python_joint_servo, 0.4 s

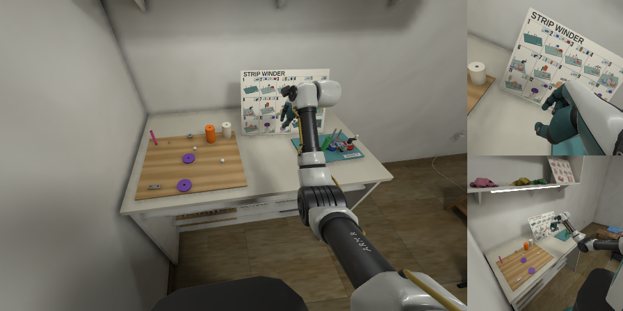R joints 51 13 78 17 -85 12, 670 -301 162, 9 21 -97, 99 -16 5, 14, tips 15 26 124, 15 67 126, 7 44 74, -10 40 66, -21 39 59. Torso joints 317. Base. Head -8 43. Camera 102 -15 598, 68 -10 -72, -14 -99 1
arm.servo_j([0.898, 0.227, 1.365, 0.302, -1.487, 0.202])
arm.gripper.move(0.014)
arm.move_thumb(0.015, 0.026, 0.124)
arm.move_index(0.015, 0.067, 0.126)
arm.move_middle(0.007, 0.044, 0.074)
arm.move_ring(-0.010, 0.040, 0.066)
arm.move_little(-0.021, 0.039, 0.059)
torso.move(0.317)
base.move(0.000, 0.000, 0.000)
head.move(-0.141, 0.752)

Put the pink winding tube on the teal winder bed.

arm.servo_j([1.002, 0.014, 1.138, 0.078, -1.390, 0.241])
